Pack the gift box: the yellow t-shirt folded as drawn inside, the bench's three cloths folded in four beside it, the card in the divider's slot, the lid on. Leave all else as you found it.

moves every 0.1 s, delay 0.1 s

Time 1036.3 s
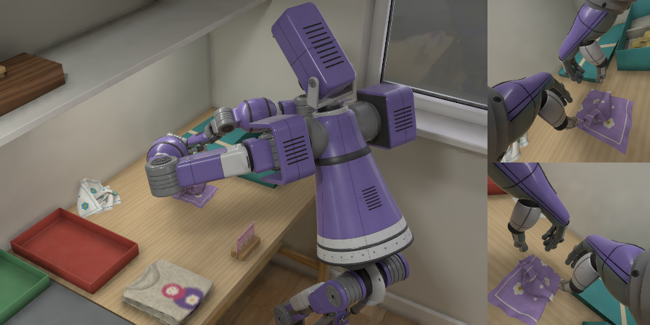C534 R458794694495600498410496542037t515521624i521572625m504573625r487573621e558742699 L446794677506600506532504405034t515478625i521429625m504428626r487429622e450729578

R493497502 L496498503
R498499501 L499499501500499500500
hold
hold
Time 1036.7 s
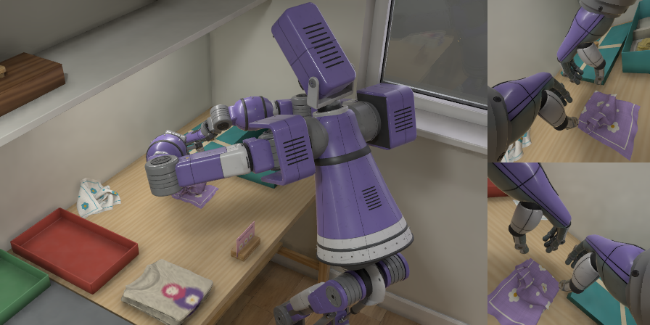C534 R456793695495600498409497541037t515521624i521572625m504573625r487573621e555741697 L445793678506600506534504406034t515478625i521429625m504428626r487429622e449729579

hold
hold
R500504500500499500500t500504500i500498500m500497500r500498500 L498504503t500497500i500502500m500503500r500502500
R499509500499498500500i500499500m500499500r500496500 L497509506500501500500t500496499i500501500m500502499
R499514500498498501500t501512497i500495499m500497499 L497514509499502499500t500490498i500504499m500503499
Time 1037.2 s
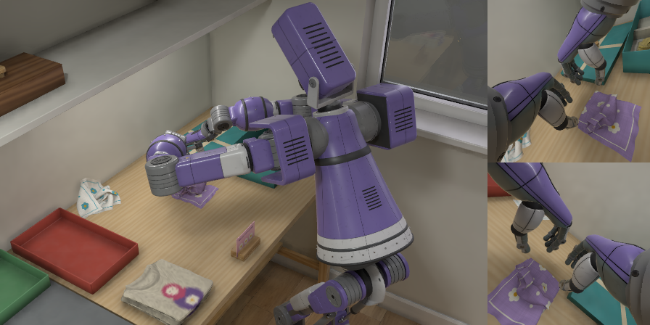C534 R456794695495600498408497540034t515523625i521571625m504571625r487572621e555741697 L444794679506600506534504406032t515476625i521430625m504430626r487430622e449729579

R499517500498497501500t500501500i500500501m501500500 L496518510499502498500t500499500i500501500m500501500
R500520500498496501500t500506499i500497500m500498500 L497520509500501498500t500495499i500503500m500502500
R500520500498496501500t499496501i500500501 L498520506500501498500t500504501i500500501m500500501e499505511
R500521500498498501500t500502500i500497500m500499500 L499520503
